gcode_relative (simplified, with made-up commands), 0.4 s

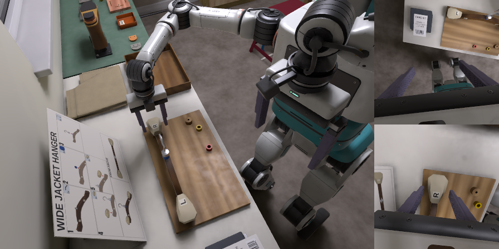R 469 -372 73, 0 0 -100, -95 31 0, 72. L 373 85 359, 0 0 -100, 0 -100 0, 128. Base. Camera 698 237 820, -33 -54 -77, -79 61 -9

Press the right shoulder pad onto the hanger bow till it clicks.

T1 G91 G1 X-30.3 Y9.6 Z60.1
